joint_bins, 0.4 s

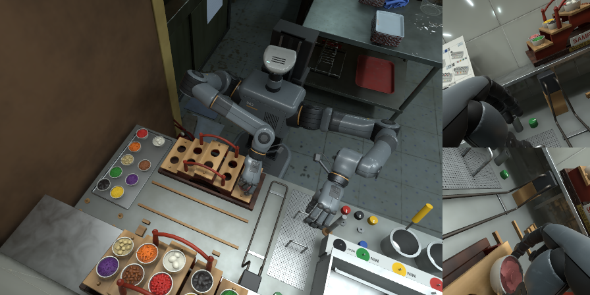R joints 123 40 -87 111 80 -79 71, 509 94 877, 15 -29 -95, 92 39 3, 32, tips 16 13 124, 26 79 125, 6 44 66, -13 42 59. L joints 130 118 -105 108 -88 50 -145, 551 346 980, 44 -19 -88, -89 -21 -41, 36, tips 17 -20 124, 26 -73 125, 6 -73 125, -15 -73 121. Torso joints 347. Base. Camera 980 220 1869, -49 -25 -84, -49 87 3

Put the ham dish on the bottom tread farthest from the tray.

128 128 128 128 128 128 128 81 127 123 128 129 133 129 128 128 128 128 128 128 128 128 128 128 128 128 128 96 128 128 128 128 128 128 128 128 128 128 128 128 128 128 128 128
